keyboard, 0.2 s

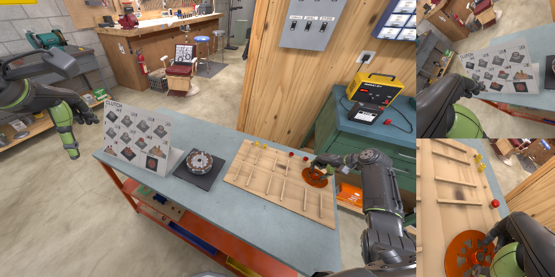R 505 605 427, 1 100 -2, -38 2 93, 20, tips 15 22 125, 15 71 125, 6 43 74, -10 40 66, -21 39 60. L -278 230 265, 0 100 0, 22 0 -97, 96, tips 15 12 123, 21 -106 124, 4 -106 125, -13 -107 122, -28 -104 102. Base. Camera 656, 0 67 74, 100 0 0

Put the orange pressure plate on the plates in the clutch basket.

R> d2 f10 s2
